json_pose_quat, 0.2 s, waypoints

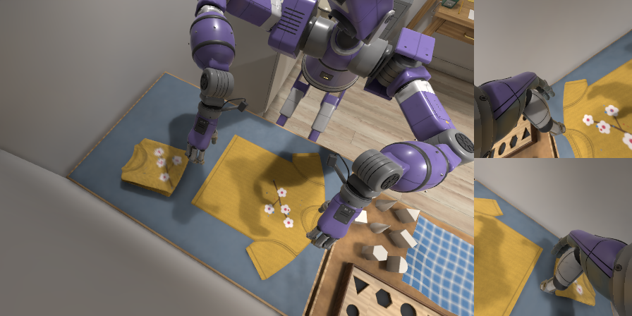R 622 -228 163, -1 0 -100, 100 0 -1, 64, tips 15 7 125, 21 87 125, 4 86 125, -12 88 122. L 663 157 181, 0 0 -100, -100 0 0, 65, tips 15 -7 125, 21 -87 126, 4 -87 125, -12 -87 122. Base. Camera 844 -18 785, -37 -17 -92, -49 87 3
{"right": {"position": [0.622, -0.228, 0.163], "rotation": [0.002, -0.707, -0.707, 0.003], "gripper": 0.064, "thumb": [0.015, 0.007, 0.125], "index": [0.021, 0.087, 0.125], "middle": [0.004, 0.086, 0.125], "ring": [-0.012, 0.088, 0.122]}, "left": {"position": [0.663, 0.157, 0.181], "rotation": [0.001, 0.707, -0.707, -0.001], "gripper": 0.065, "thumb": [0.015, -0.007, 0.125], "index": [0.021, -0.087, 0.126], "middle": [0.004, -0.087, 0.125], "ring": [-0.012, -0.087, 0.122]}, "base": [0.000, 0.000, 0.000]}

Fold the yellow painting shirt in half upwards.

{"right": {"position": [0.651, -0.217, 0.141], "rotation": [0.000, -0.707, -0.707, 0.000]}, "left": {"position": [0.676, 0.165, 0.148], "rotation": [0.000, 0.707, -0.707, 0.000], "thumb": [0.015, -0.006, 0.125], "middle": [0.004, -0.086, 0.125]}}
